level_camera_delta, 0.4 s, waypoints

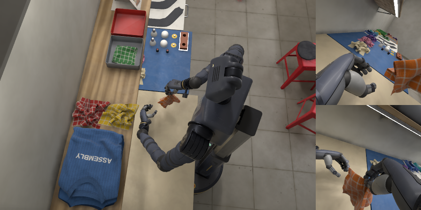R 97 1547 742, -22 97 -13, -89 -14 44, 0, tips 16 49 121, 22 60 126, 4 57 125, -12 59 121, -28 55 109. L -8 1671 687, 66 44 61, 66 5 -75, 31, tips 15 -24 124, 21 -70 125, 4 -70 125, -13 -70 122, -28 -73 109. Base. Camera 1784, 1 92 39, 100 -1 0

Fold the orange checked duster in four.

R500500501500478500500t500505498i499489496m500496498r500501500l500500500 L502497500500506497484t501483496i500508498m500504499r500503500l500503500 B500500500
